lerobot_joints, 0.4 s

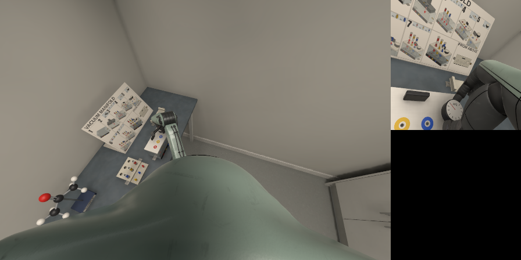R joints -24 9 108 13 -81 -19, 540 280 1000, 1 2 -100, 70 71 2, 22, tips 19 26 148, 20 82 149, 9 52 79, -13 50 70. Torso joints 784. Base. Camera 98 6 1749, 52 5 -86, 9 -100 0
{"j1.pos": -24.3, "j2.pos": 9.2, "j3.pos": 108.2, "j4.pos": 13.5, "j5.pos": -81.3, "j6.pos": -18.9, "grip.pos": 19, "thumb_x.pos": 18.8, "thumb_y.pos": 26.2, "thumb_z.pos": 148.2, "index_x.pos": 20.1, "index_y.pos": 81.8, "index_z.pos": 149.4, "middle_x.pos": 8.5, "middle_y.pos": 52.2, "middle_z.pos": 78.6, "ring_x.pos": -13.5, "ring_y.pos": 49.9, "ring_z.pos": 70.2, "t1.pos": 784.4, "forward.pos": 0.0, "left.pos": 0.0, "turn_left.pos": 0.0}

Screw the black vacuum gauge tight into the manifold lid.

{"j1.pos": -34.1, "j2.pos": 7.7, "j3.pos": 110.1, "j4.pos": -12.5, "j5.pos": -81.3, "j6.pos": 17.5, "grip.pos": 6, "thumb_x.pos": 21.4, "thumb_y.pos": 40.0, "thumb_z.pos": 145.3, "index_x.pos": 21.4, "index_y.pos": 68.4, "index_z.pos": 146.1, "middle_x.pos": 8.5, "middle_y.pos": 53.2, "middle_z.pos": 76.5, "ring_x.pos": -13.5, "ring_y.pos": 50.8, "ring_z.pos": 67.9, "t1.pos": 784.4, "forward.pos": -0.1, "left.pos": 0.0, "turn_left.pos": 0.0}
